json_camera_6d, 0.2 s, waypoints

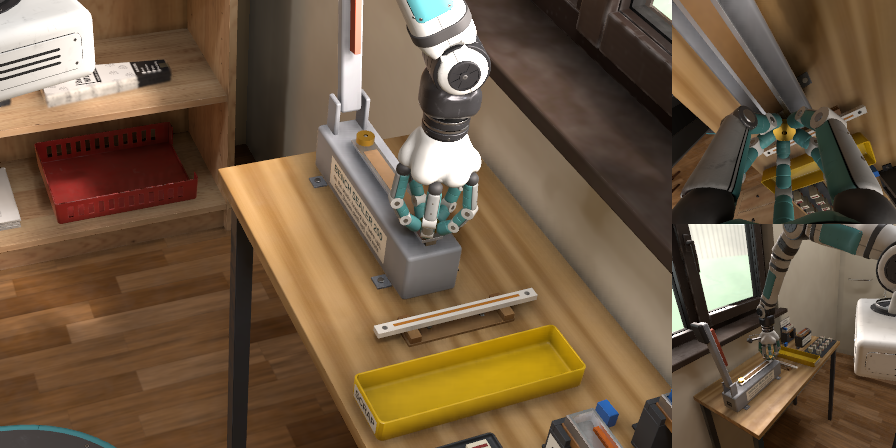R 126 -4 1504, -7 77 63, 46 59 -66, 20, tips 0 -18 145, 18 -5 145, 11 15 145, -11 14 145, -18 -5 146. Base. Camera 1051, 7 -77 -63
{"arm": {"position": [0.126, -0.004, 1.504], "rotation": [0.886, -0.241, 0.397, 0.458, 0.590, -0.664], "gripper": 0.020, "thumb": [0.000, -0.018, 0.145], "index": [0.018, -0.005, 0.145], "middle": [0.011, 0.015, 0.145], "ring": [-0.011, 0.014, 0.145], "little": [-0.018, -0.005, 0.146]}, "base": [0.000, 0.000, 0.000]}

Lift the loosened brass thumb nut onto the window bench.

{"arm": {"position": [0.126, -0.006, 1.504], "rotation": [0.588, -0.478, 0.652, 0.805, 0.422, -0.417], "gripper": 0.006, "thumb": [0.000, -0.004, 0.138], "index": [-0.002, -0.001, 0.133], "middle": [-0.001, -0.001, 0.134], "ring": [0.001, -0.001, 0.133], "little": [0.003, 0.001, 0.133]}, "base": [0.000, 0.000, 0.000]}
